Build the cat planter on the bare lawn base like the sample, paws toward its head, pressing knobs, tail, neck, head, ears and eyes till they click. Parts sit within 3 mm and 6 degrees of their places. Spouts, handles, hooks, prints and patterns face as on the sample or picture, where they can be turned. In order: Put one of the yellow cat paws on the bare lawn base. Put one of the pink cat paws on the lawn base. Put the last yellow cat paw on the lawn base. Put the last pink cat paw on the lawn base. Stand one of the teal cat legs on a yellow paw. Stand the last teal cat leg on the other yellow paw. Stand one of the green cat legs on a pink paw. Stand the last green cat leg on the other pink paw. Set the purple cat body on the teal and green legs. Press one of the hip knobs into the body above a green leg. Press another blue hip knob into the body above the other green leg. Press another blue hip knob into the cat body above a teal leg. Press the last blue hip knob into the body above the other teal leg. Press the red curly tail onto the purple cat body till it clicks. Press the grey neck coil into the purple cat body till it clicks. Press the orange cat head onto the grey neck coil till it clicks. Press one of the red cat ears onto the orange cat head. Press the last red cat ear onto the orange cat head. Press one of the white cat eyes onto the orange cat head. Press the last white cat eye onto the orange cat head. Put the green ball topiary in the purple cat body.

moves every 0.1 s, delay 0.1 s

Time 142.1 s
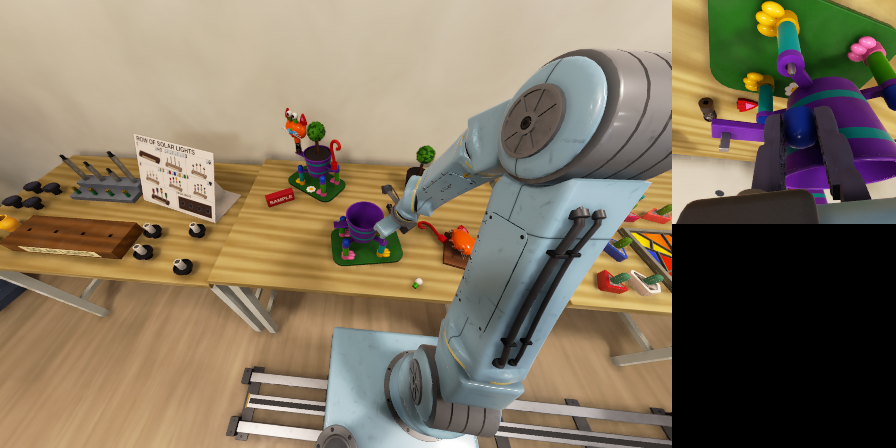C551 R538639361481595524418499442022e553522304

hold
hold
hold
R501506500500500499500
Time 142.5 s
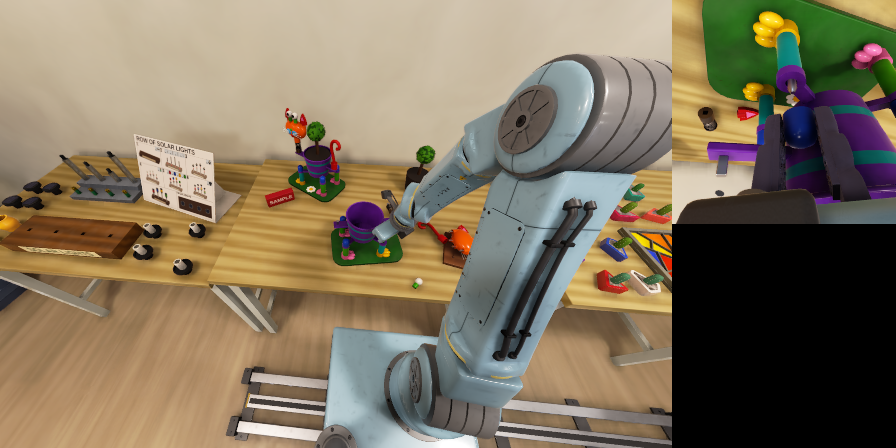C551 R538641361482595525418499443022e554523305

R502513499499500498500
R502513500
R501510500
R500508499
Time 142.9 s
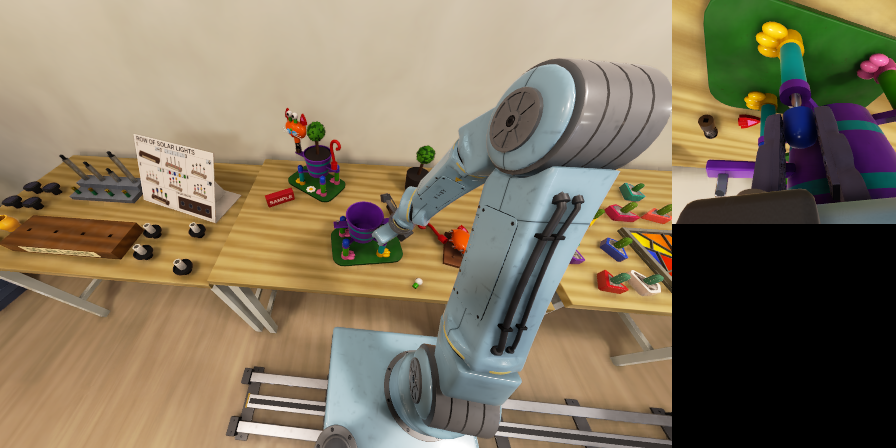C551 R539645360483596524418500443022e554525309

R500508500500500500510
R500505500500500500506
hold
hold
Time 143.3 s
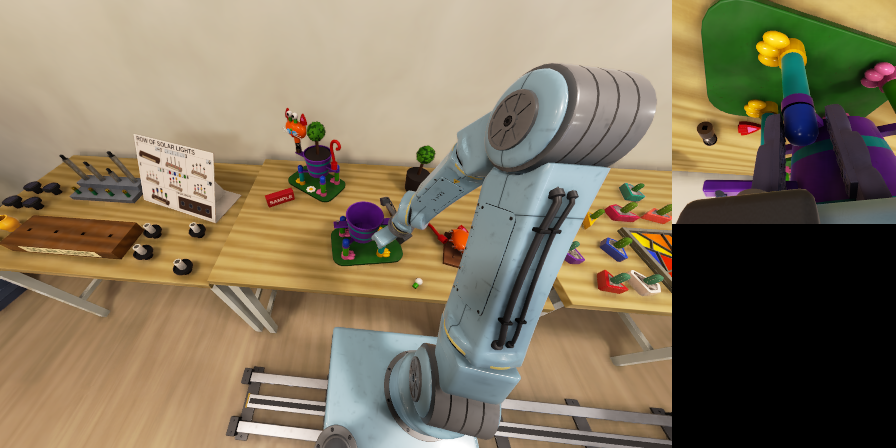C551 R539648360483596524418500443029e556526311

R500499500
R500497501497500498500
R500495501494500496500
R499493501492500494500e469498498
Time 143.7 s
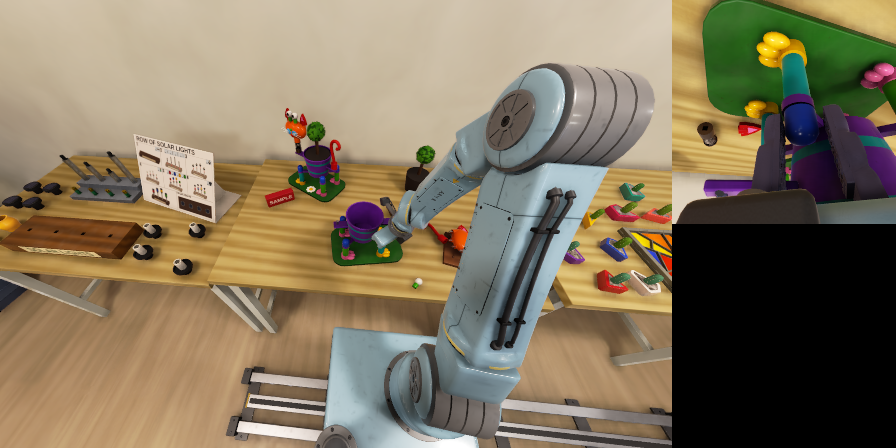C551 R539648360484596522418500443028e553526311

R501491500490500493500
R501491500489500493500
R500491500489500492500
R499492499490500493482
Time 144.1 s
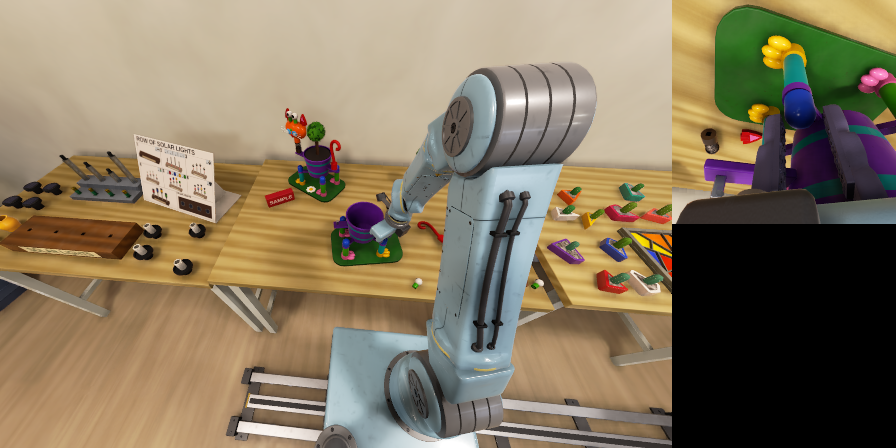C551 R539644360494599508418499442028e541526310

R495495496494500496500
R493499495
R495500496
hold
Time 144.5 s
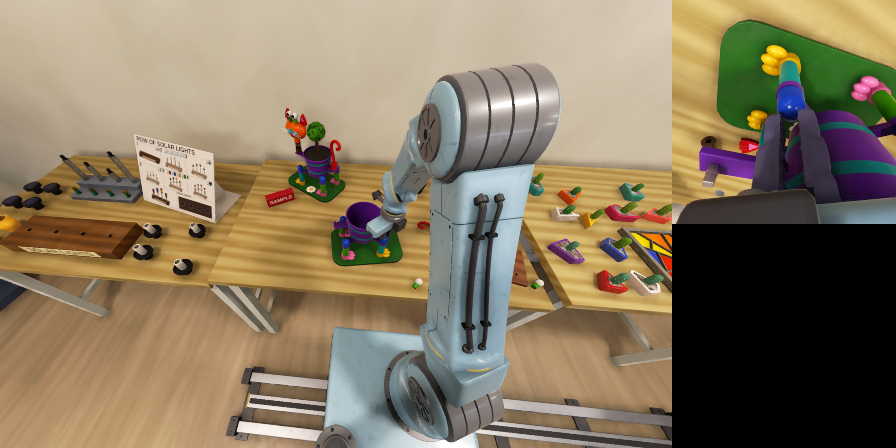C551 R537642359500600499418500442010e535526310

hold
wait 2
R500500500500500500503
hold
hold
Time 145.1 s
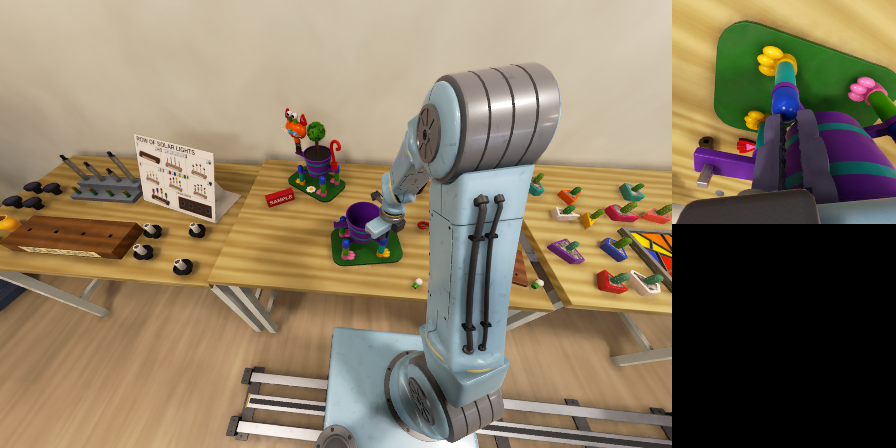C551 R537642359500600499418500442010e534526309

R500500500500500500495
hold
hold
R500501500
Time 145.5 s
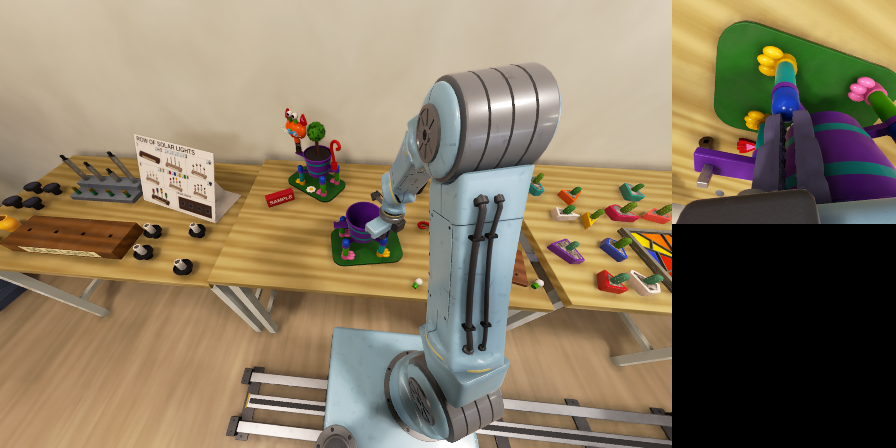C551 R537642359500600499418500442006e534526309

R500503500
R500505500
R500505500
R500505500
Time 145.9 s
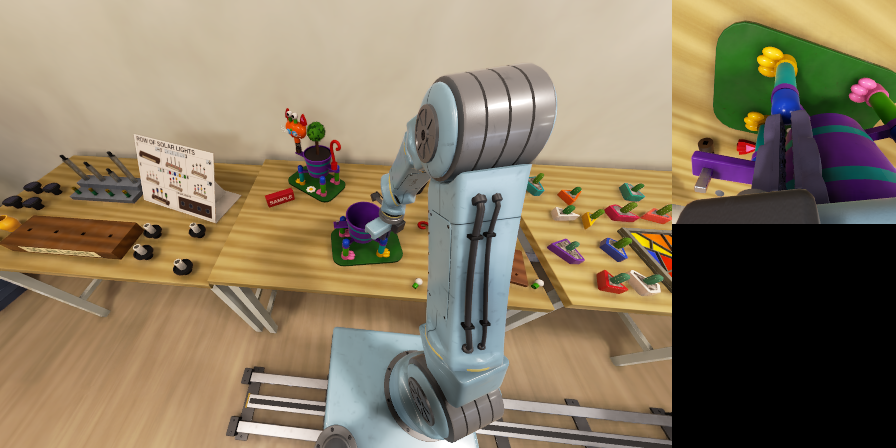C551 R537643359500600499418500442006e534526310

R500507500
R500510500
R500512499
R499513499
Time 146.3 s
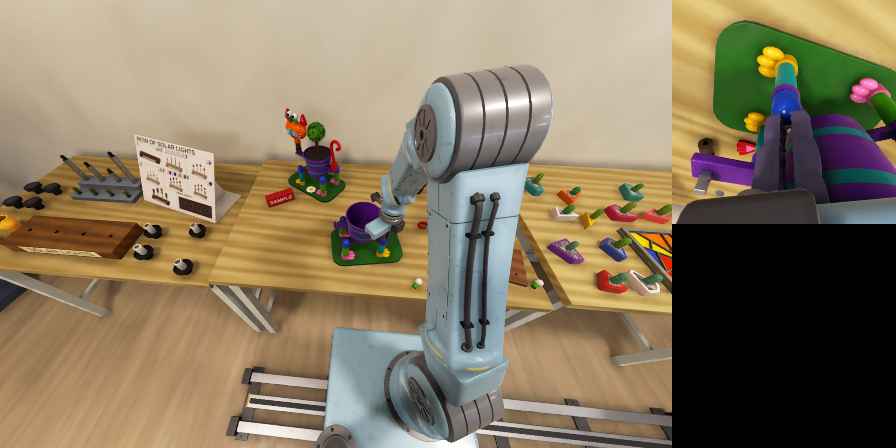C551 R537644359500600500418500443006e534527311

hold
hold
R500506500
R500501500499500500508
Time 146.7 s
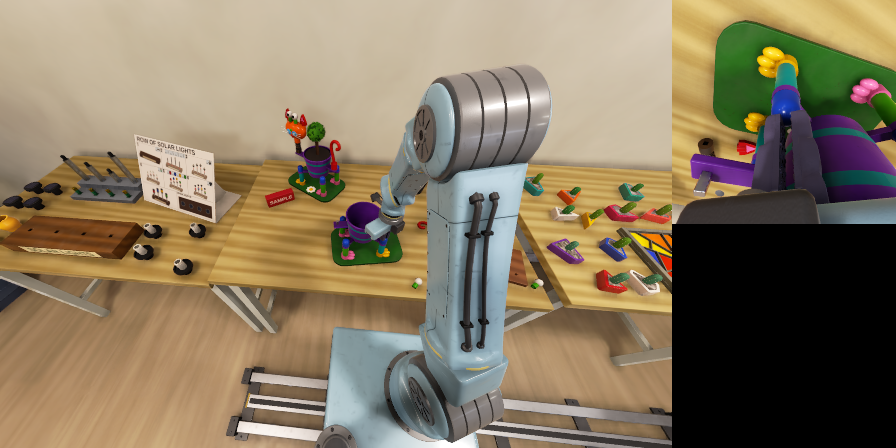C551 R537644359500600500418500442006e534527311

R500497500
R500495500
R500495500
hold
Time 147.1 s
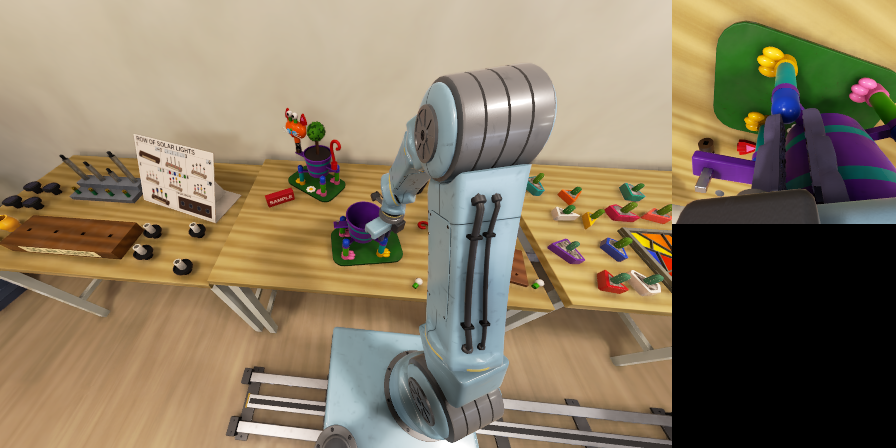C551 R537642359501600499418500443014e534526310

hold
hold
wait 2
R502490498
R504479495499498501500
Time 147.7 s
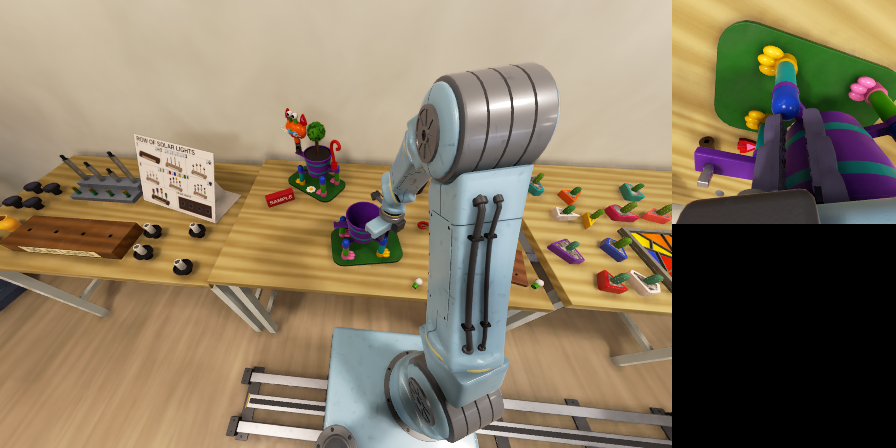C551 R537642359501600499418500442014e534526309

R506476495497492503500
R507479497494486505521
R507482500493483506500
R507485502494483507500
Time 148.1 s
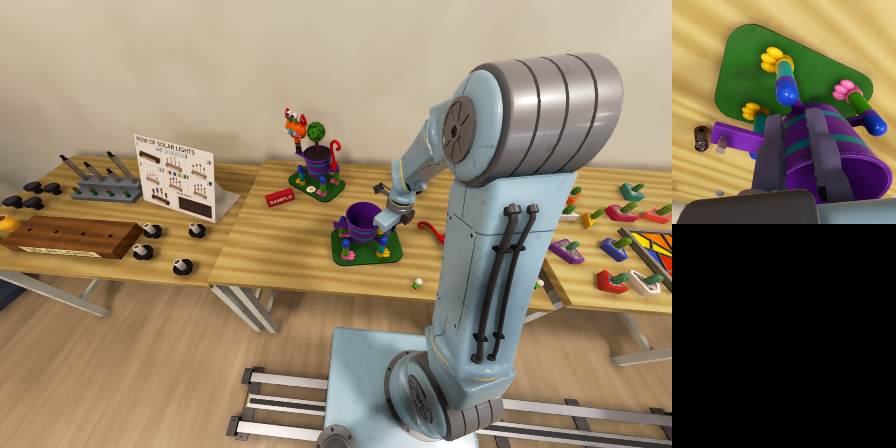C551 R540632357496600493428492431020e539522303

R508487504493483507500
R510489506493483506500
R510492507493484506500
R511493507493484506500
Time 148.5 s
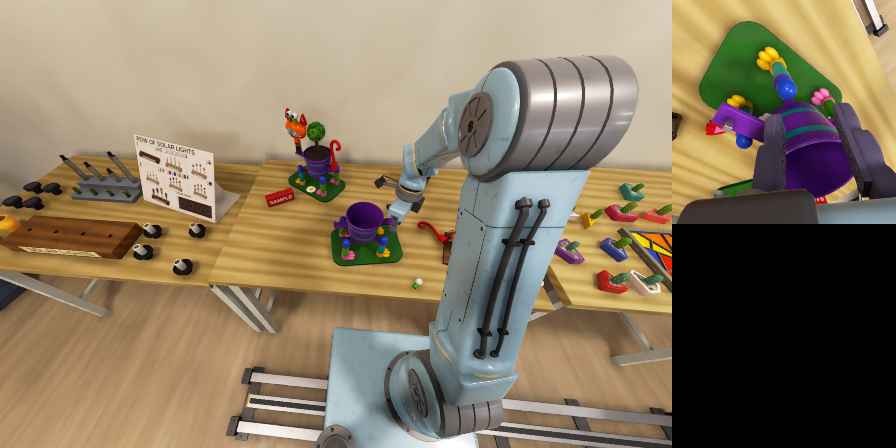C551 R544626359489598481449478417035e544523306

R512494508494483506500
R512496508494483507500
R513497508493483507500
R513498509493484506500
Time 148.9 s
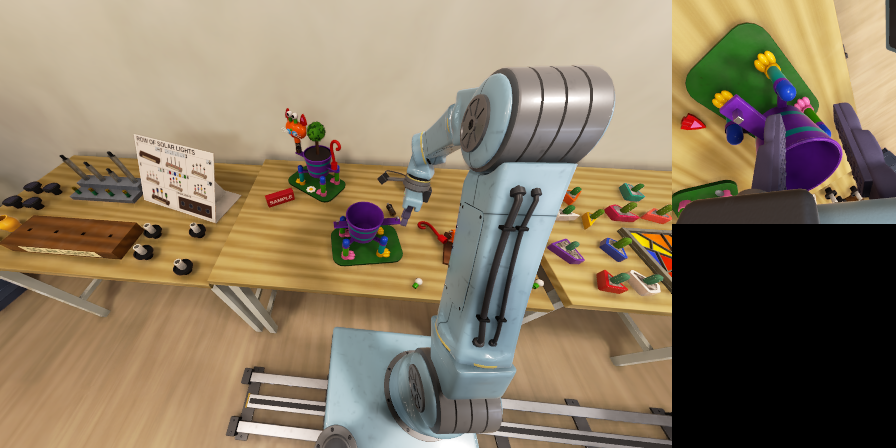C551 R549624363485594468474466410035e548526312

R513498509494484506500
R513500508494483506500
R514501508493483506500
R514502509493483506500
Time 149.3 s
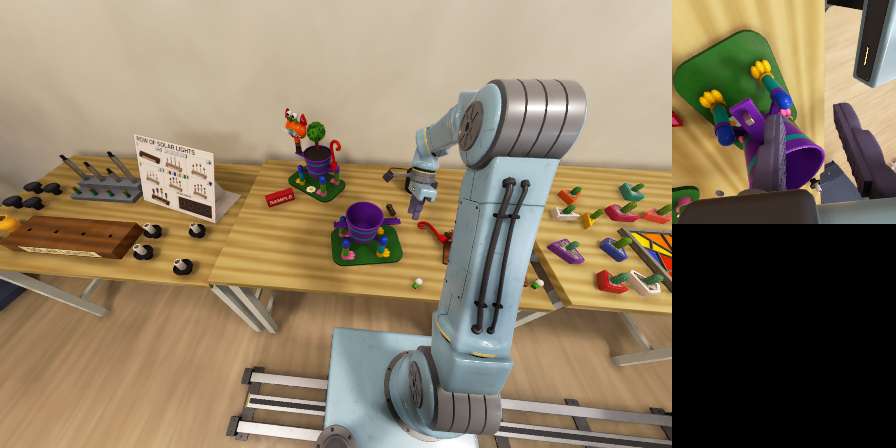C551 R555623367487588454504454411035e553533322

R513502509493483506500
R513503508494484506500
R513505508494484506500
R514506508493483506500
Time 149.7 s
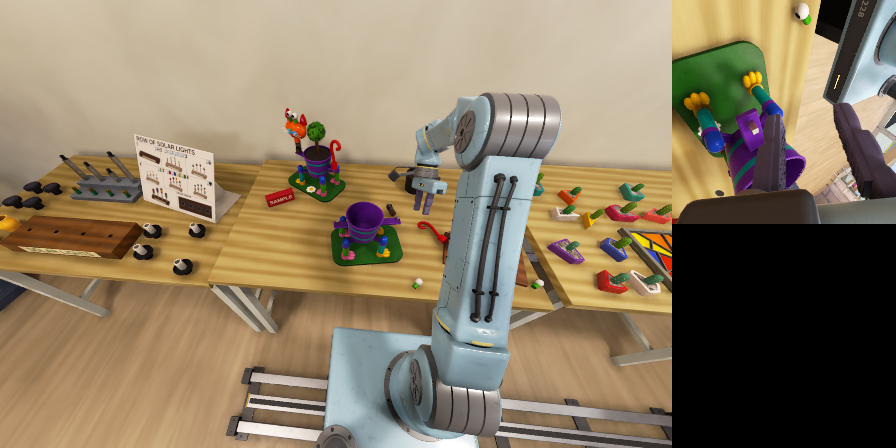C551 R560624370491583444527448419035e556538328

R513507508493483506500
R512508507494484507500
R512509506494483507500
R511510507493483506500
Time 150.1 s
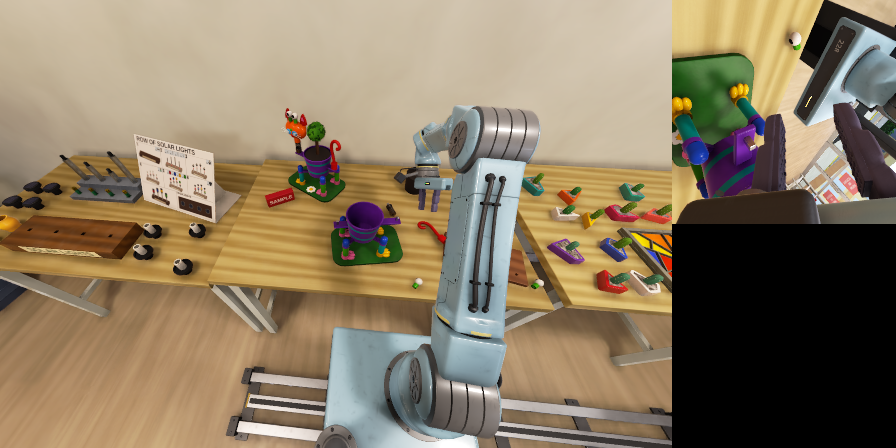C551 R566627374498576435551445434035e559546336

R509512507493483506500
R509513506493483506500
R509513504494483506500
R508513504494484506500
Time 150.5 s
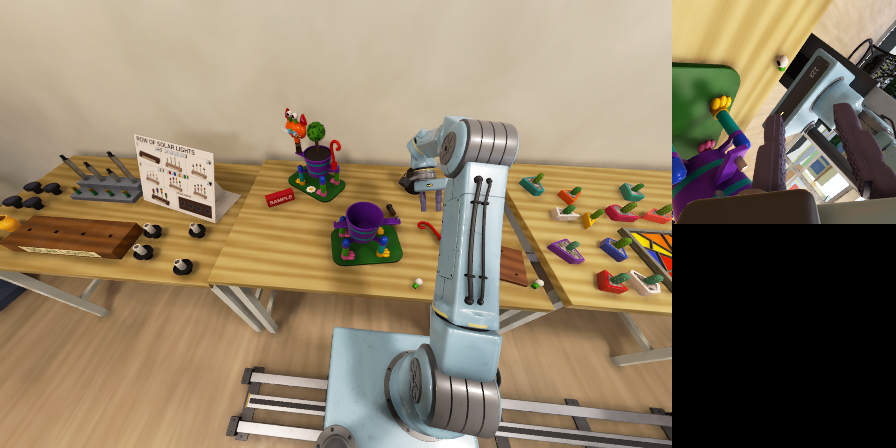C551 R570632376509569428571445456035e560554342

R508514504493484506500
R508515504493483506500
R507515504494483506500
R506514503494484507500
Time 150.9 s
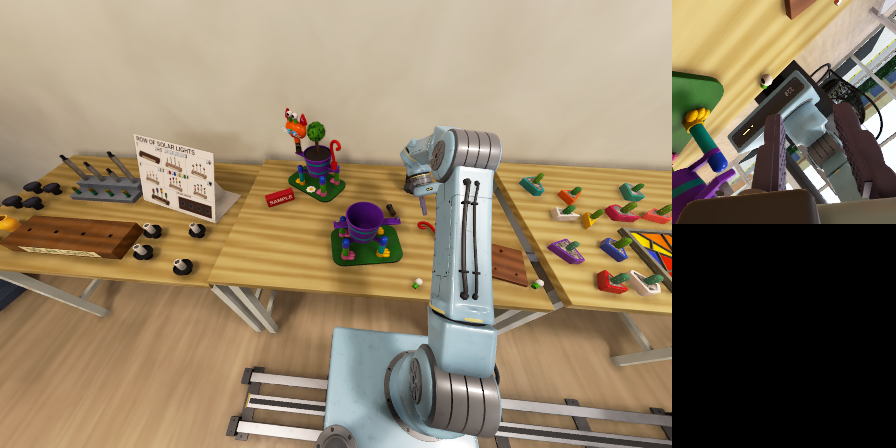C551 R574638378521564426584450481035e560561347

R507515503493483507500
R507515503494483506500e500512507
R506515503494483506500e501511506
R507515502494483506500
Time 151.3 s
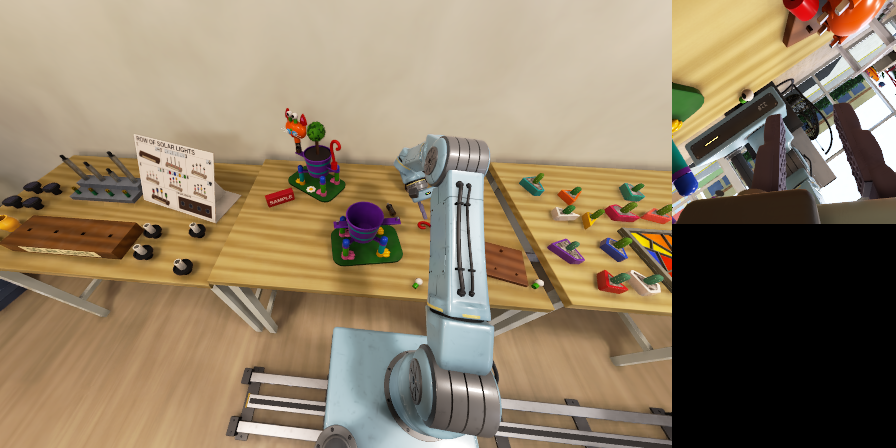C551 R577645380533559427590458507035e559566350

R506516501493484506500
R506516501493484506500
R507518501494483506500
R508519500494484506500
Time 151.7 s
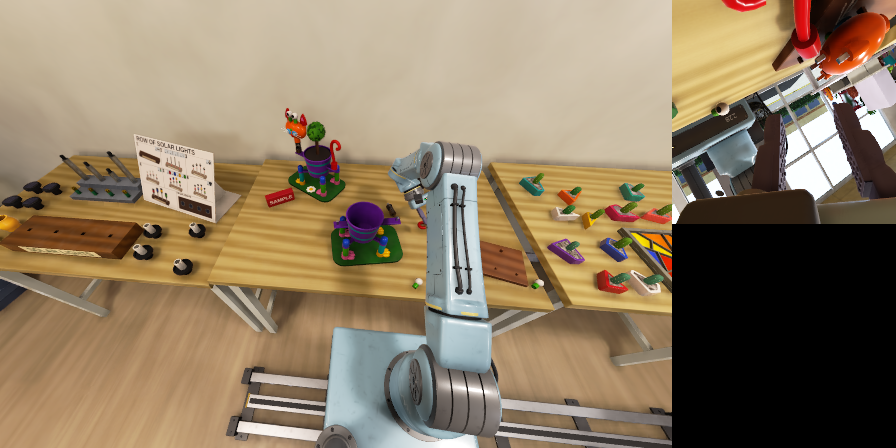C551 R580652380546555430589469534035e558571352

R509519497496489505500
R510517495498494502500
R507510496
hold
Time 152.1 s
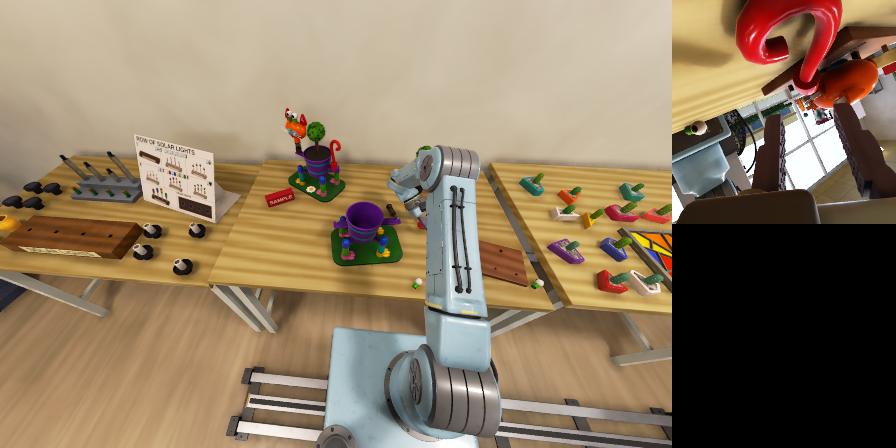C551 R583660379553554435584476548035e560574354

hold
hold
R506505495500500501500
R513509490499501502500
R516512488499501502500
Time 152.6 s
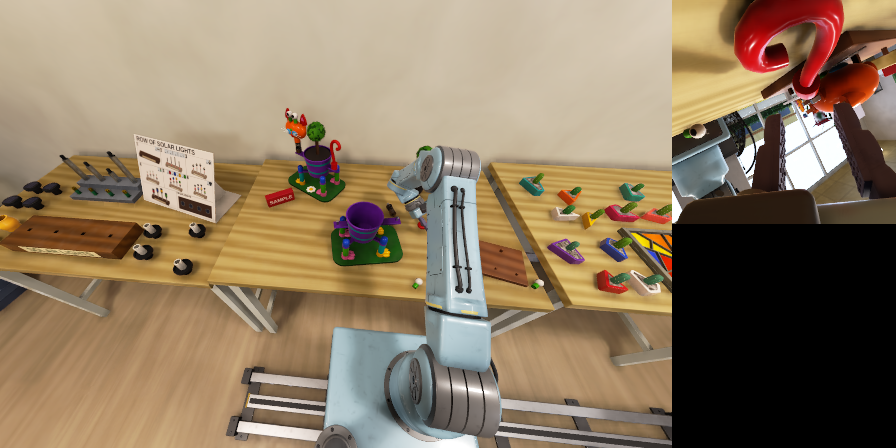C551 R585661378552555435584476548035e561574354

R514512488499500501500
R511510490
R509507494
R505503497
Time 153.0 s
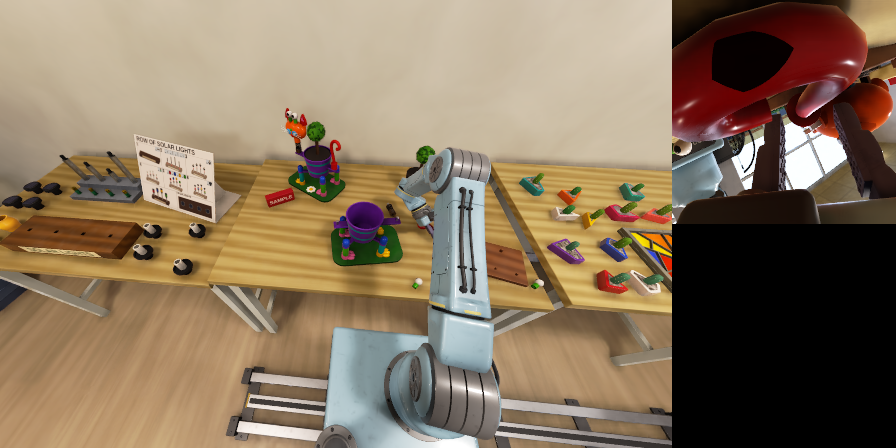C551 R591666373551555434585479548035e566575354

hold
hold
R500500500500500500483
hold
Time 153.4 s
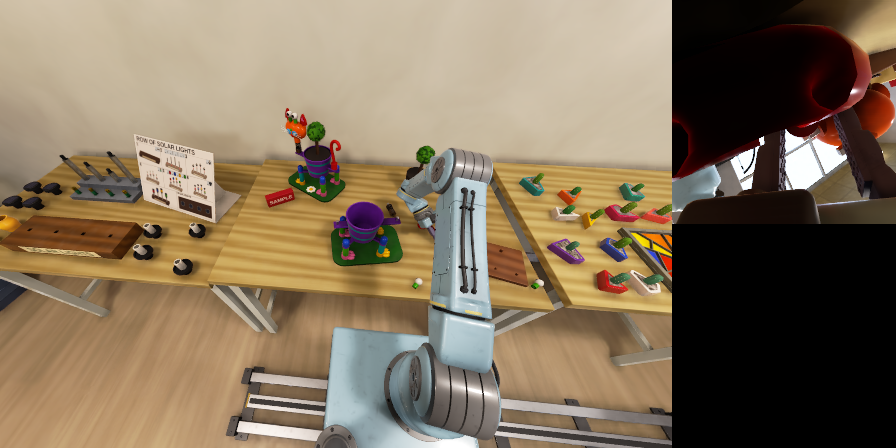C551 R592666372551555434585479548035e567576353

hold
hold
hold
hold
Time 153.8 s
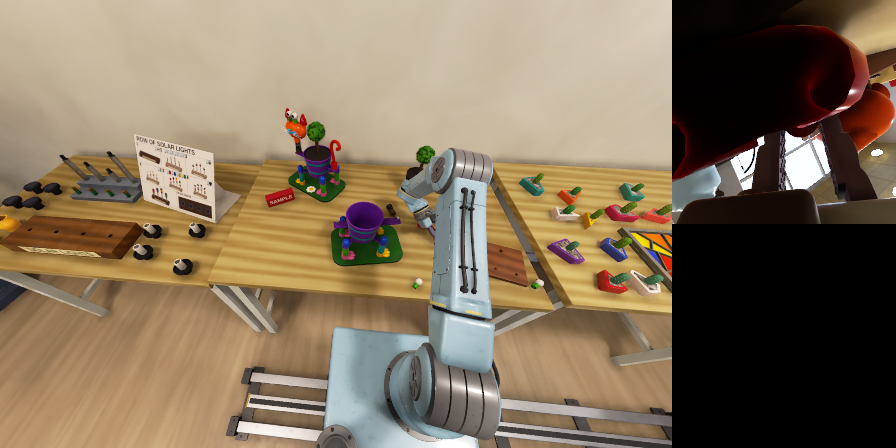C551 R592666372551555434585479548024e567576353

hold
R500501500500500500490
hold
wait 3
R494493508
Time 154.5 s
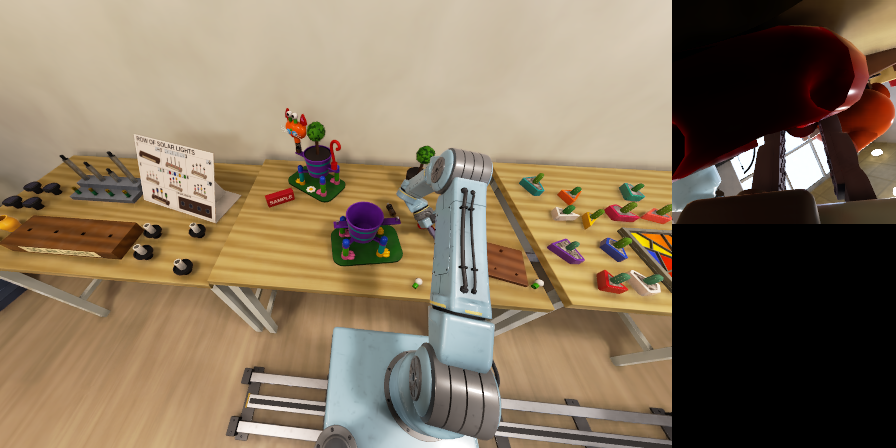C551 R592666372551555434585478548024e567576353

R487484516
R482472520503501501500e490488496
R481463518506501502500e493478491
R484458512512502503500
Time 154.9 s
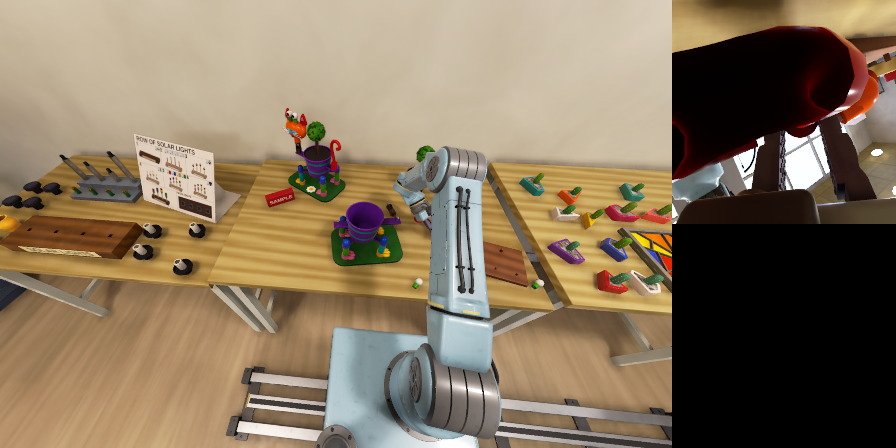C551 R587660378550556434586478547024e563573353

R486461505516503504500
R487462500518504505500
R484464499519504505500
R480466498519504504500
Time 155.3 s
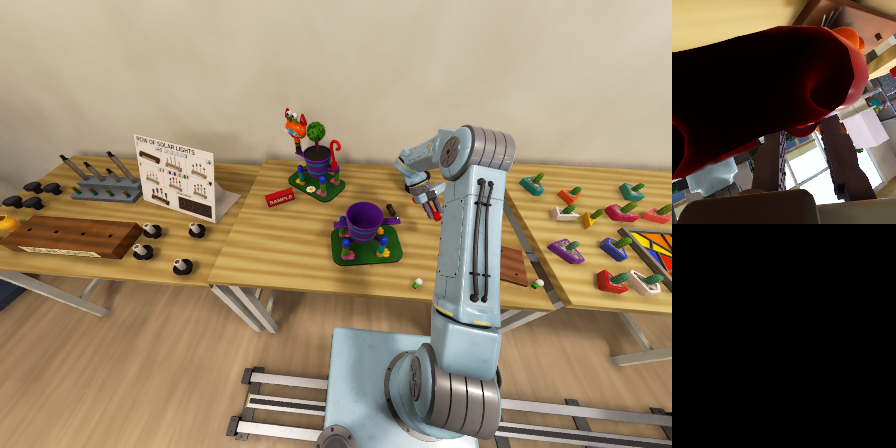C551 R581642381544572446589474539024e564556343

R476469497518504504500
R472473497518503505500
R468476496519503505500
R465480495518504505500
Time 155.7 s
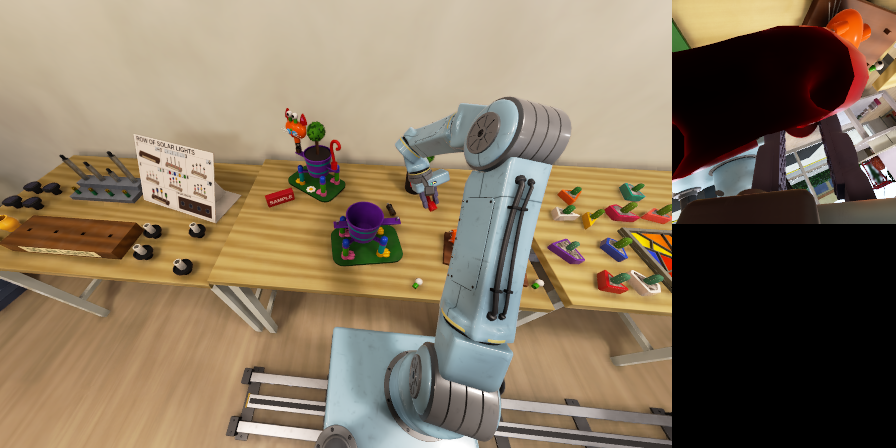C551 R570629380537587467592471526024e563540329

R463484495518504505500
R462488494518503505500e492479472
R460490494519503505500e491481473
R459493494519504505500
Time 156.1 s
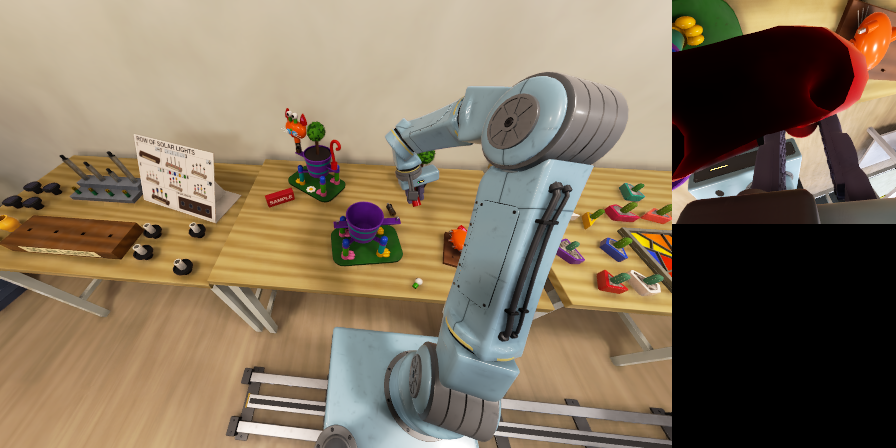C551 R555622377529595490595472513024e559529316

R459495494518504505500
R460496495518503504500
R460496494519503504500
R460497494518503505500
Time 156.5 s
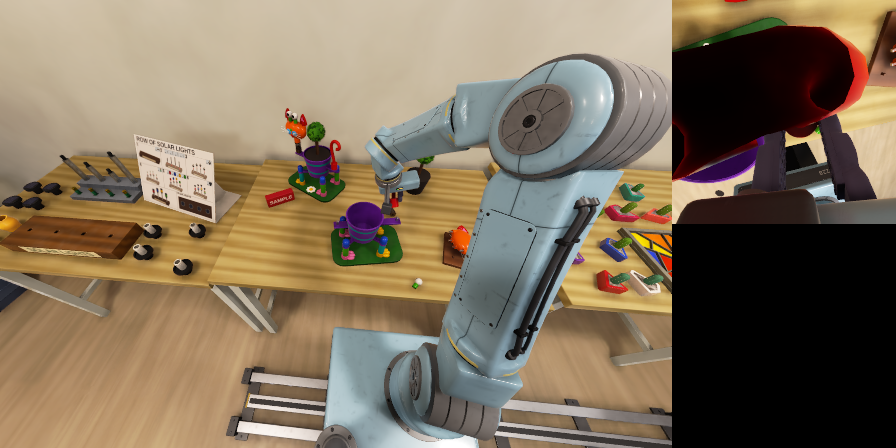C551 R537619375523596516597477500024e552523305

R459499494518504505500
R461500495518504504500
R463500494517504504500
R464501494516503505500
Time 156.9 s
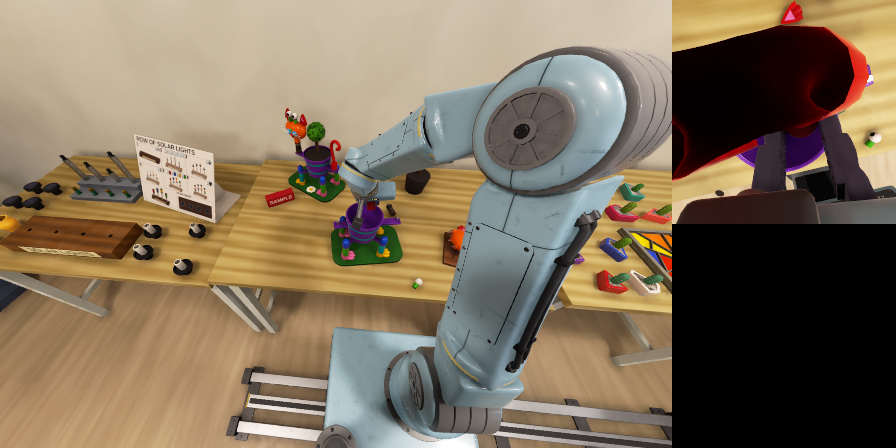C551 R519619372518590541598485490024e543520298

R465502495516503505500
R465505494516503504500
R464510493516504504500
R470516495513503504500
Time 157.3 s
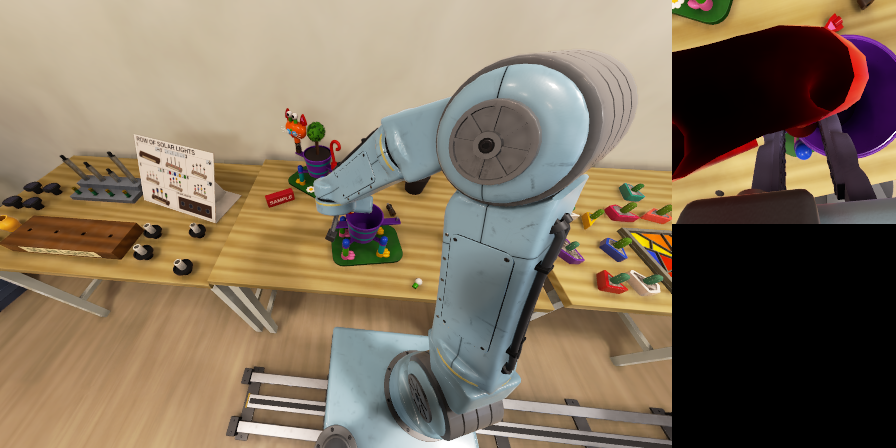C551 R504620369515578560598494484024e534520297

R485520498507501502500
R497517500
R500509500
R500502500
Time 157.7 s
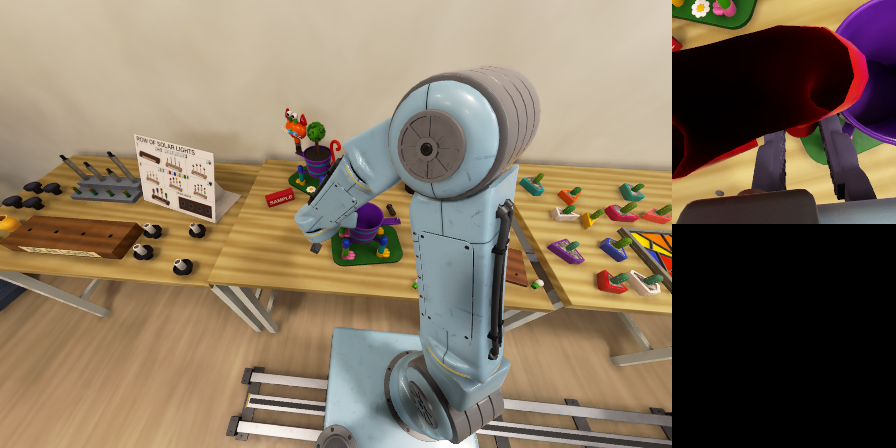C551 R496627368514571569598500481024e526524303

hold
hold
R501501501499501500500
R502502502498501501500
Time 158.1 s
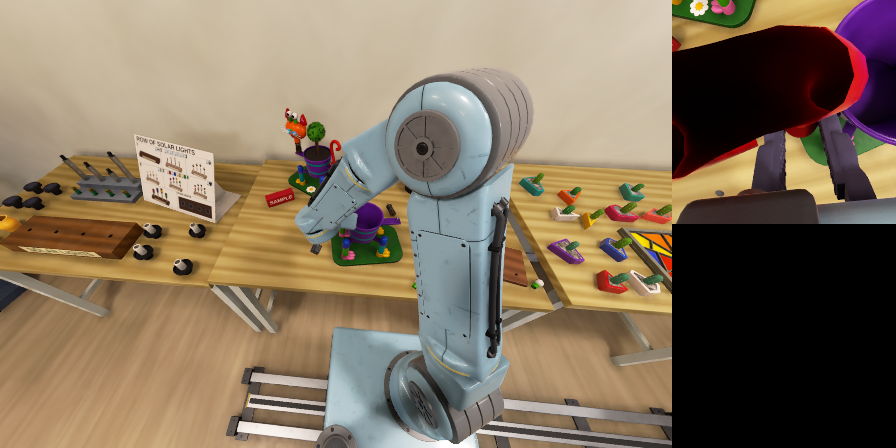C551 R496628368514571569598500480024e526525304

R502503502
R501503500499500500500
R501503500
R500503500
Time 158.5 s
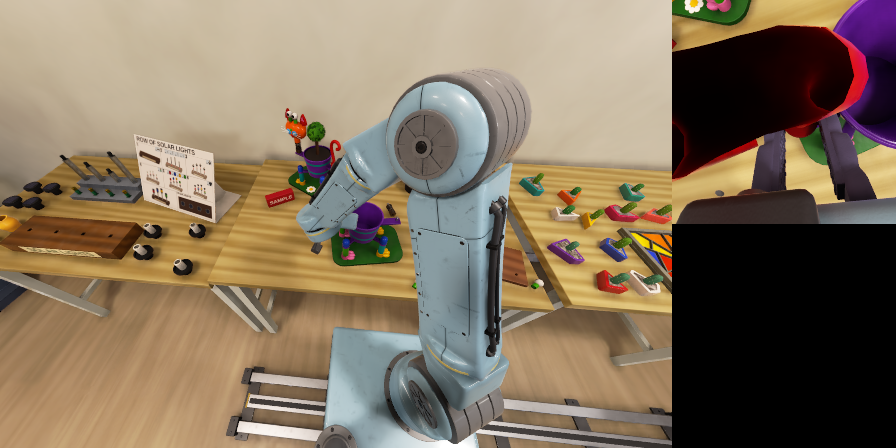C551 R496629368514573567598500480024e527525305

R500503500
R500503500
hold
hold
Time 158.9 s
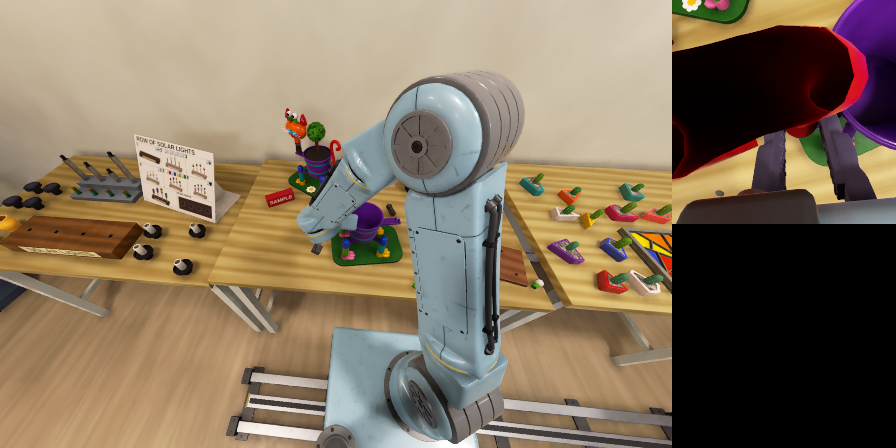C551 R496631368514573567598500480024e526526306

hold
R500502500
R500505500
R500506500
R500505501
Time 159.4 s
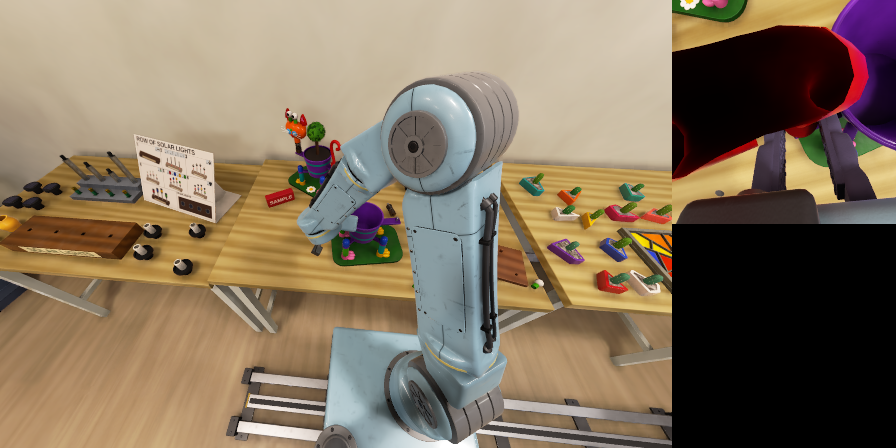C551 R496632368514573567598500480024e526526307

R500505500
R500505500
R500506500
R500508500
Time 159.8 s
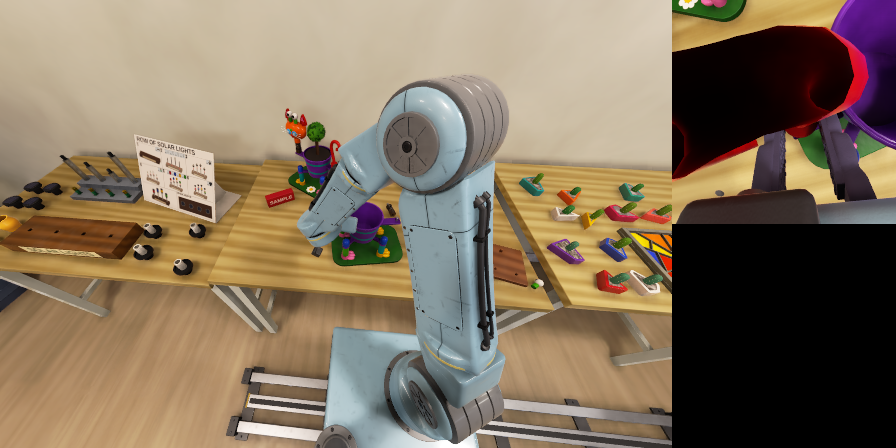C551 R496633369514572568598500480024e525527308

hold
hold
hold
R500503500
R500500500499500501510
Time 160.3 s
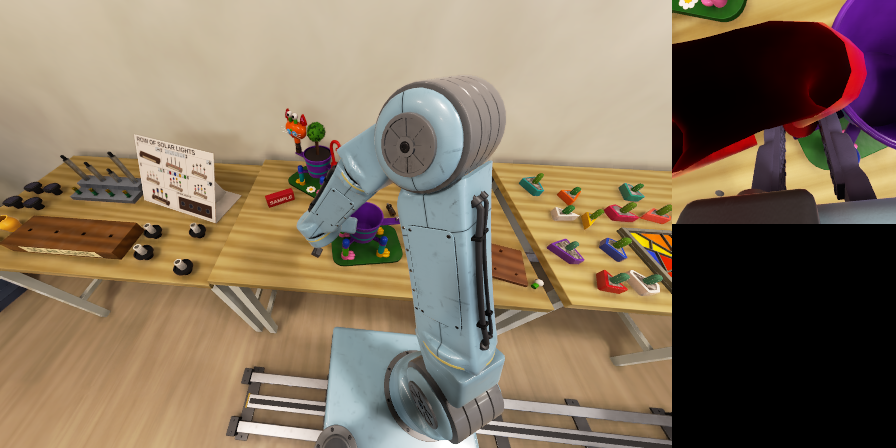C551 R496634369514572568598500480024e524528309

R499500500499500501506
hold
hold
hold
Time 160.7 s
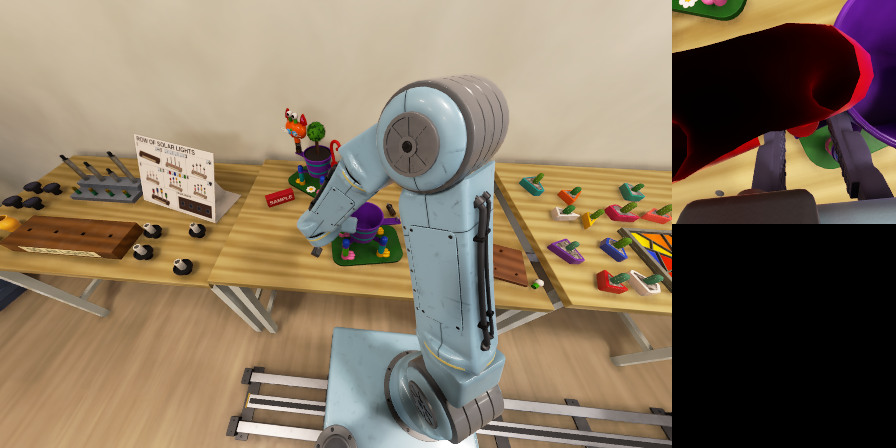C551 R496633368514572568598500480030e525527308

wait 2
R499500500
R498500500
R498500500
hold
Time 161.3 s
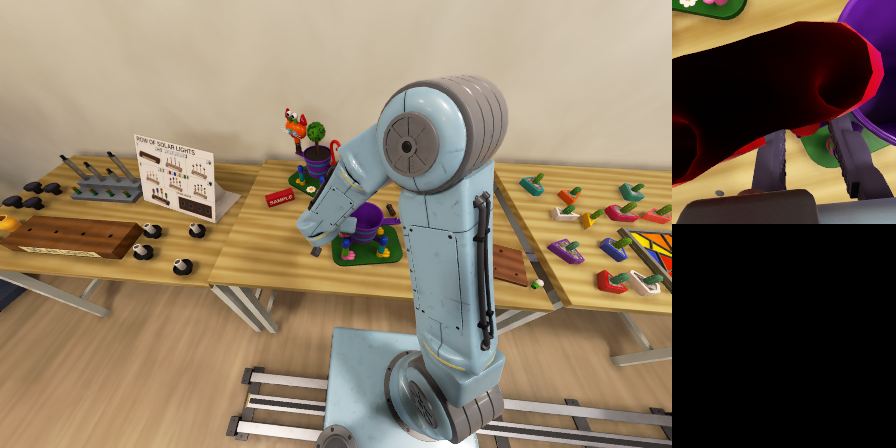C551 R496633368514573567598500480030e525527308

hold
R499491495
R499481488
R503472478497500499500
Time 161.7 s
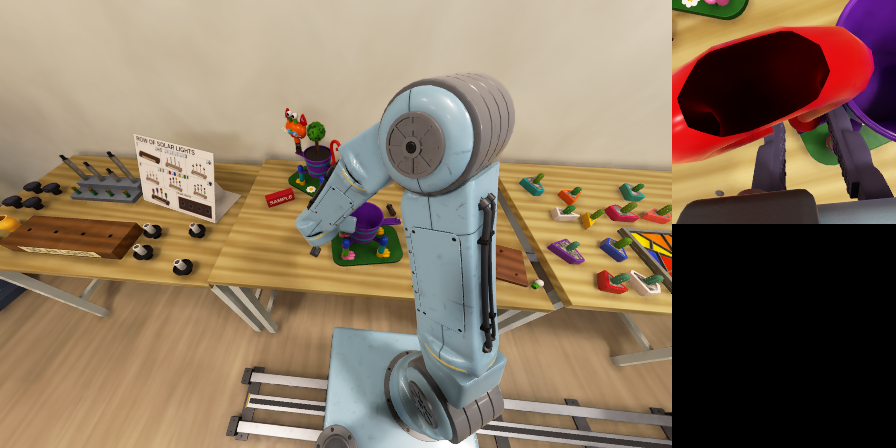C551 R495631367514573567598500480030e525527307

R508469473493499499508
R518471480490498499500
R527476490488497498500
R530483501488496498500
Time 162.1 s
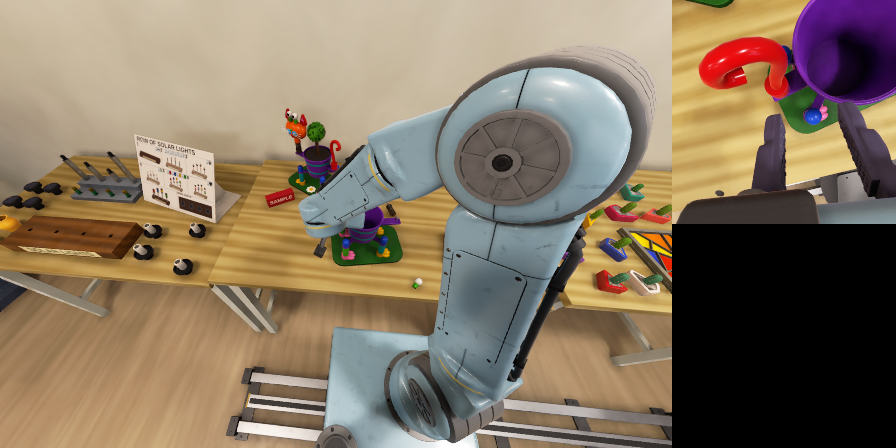C551 R501618358514579559598496482038e533518291

R531489510488496499500
R533493517487497499500
R535498523486496498500
R535501526486495498500
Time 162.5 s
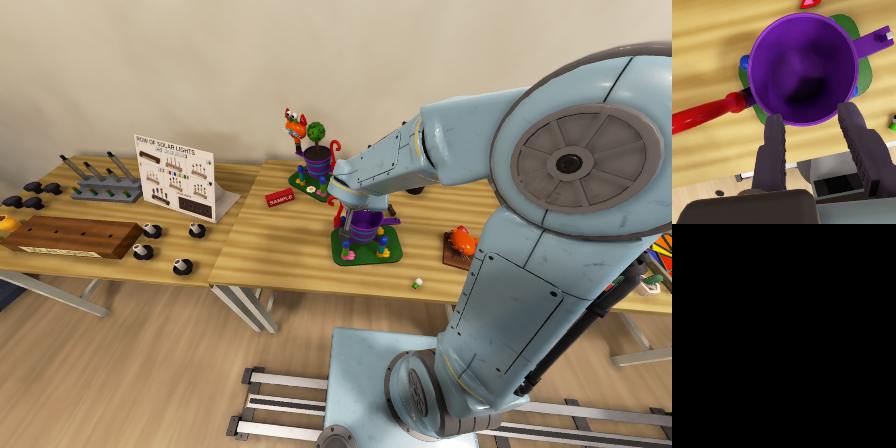C551 R515614363513589544599491488038e541516286

R536505529485495499500e521510532
R536509531484495499500
R534515533483495499500
R530520533484495500500
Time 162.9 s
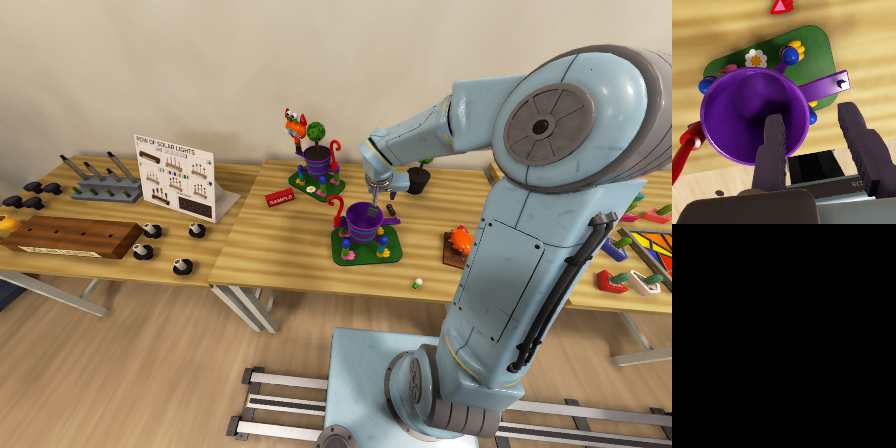C551 R530616376512597523599488498038e549520299

R527525532484494500500
R524530531484494500500
R519535530484494501500
R516538527484495501500
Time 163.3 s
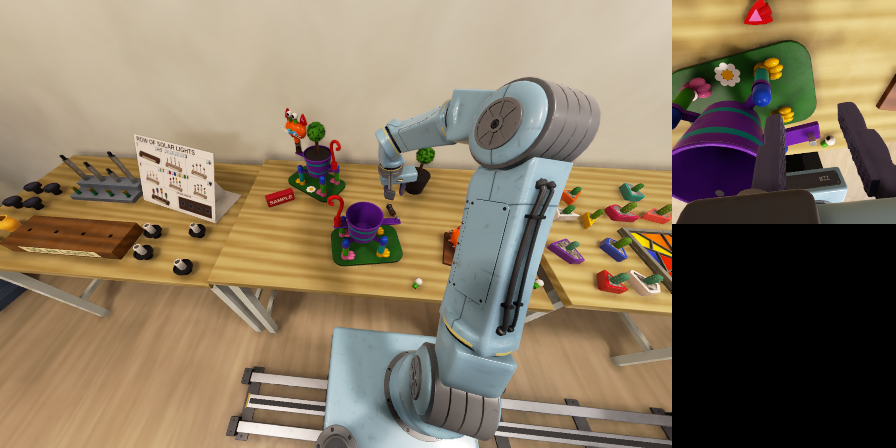C551 R541628390510599499599490509038e558533321

R514540524485495501500
R511543523485495502500
R509544521485495502500
R508543518487496502500
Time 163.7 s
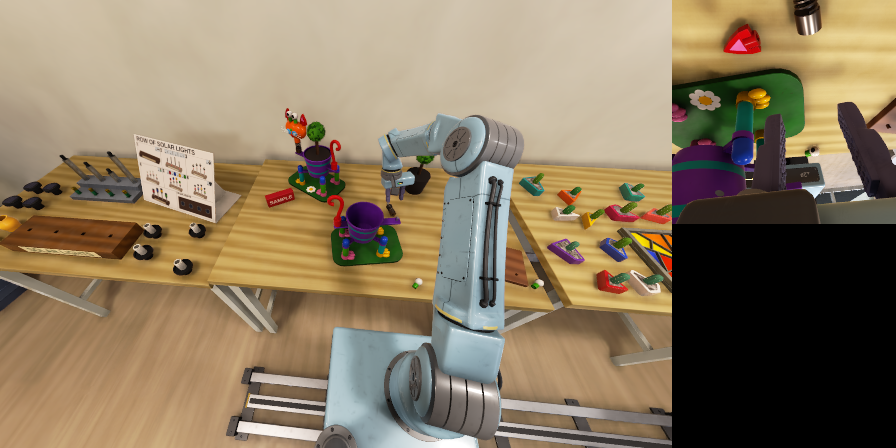C551 R547646401508597476598496519038e561553341

R506536513492497501500
R505526508497498500500
R503515504
hold
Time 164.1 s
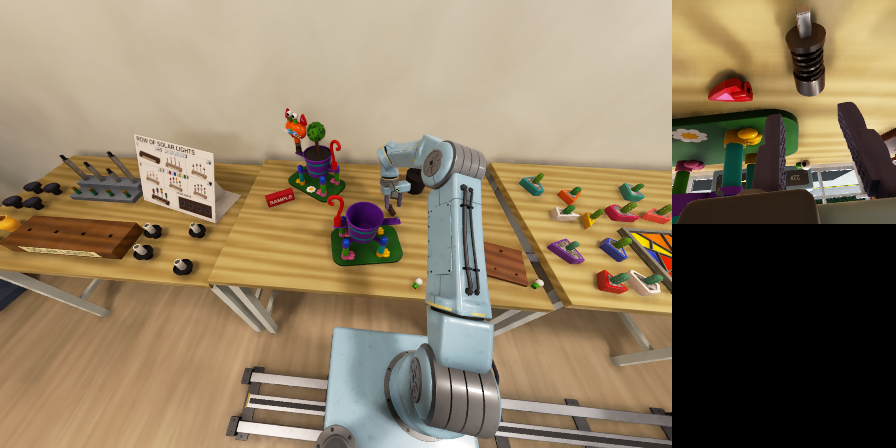C551 R549660406508594466597500523038e560571353

hold
hold
R500501500
R502506502
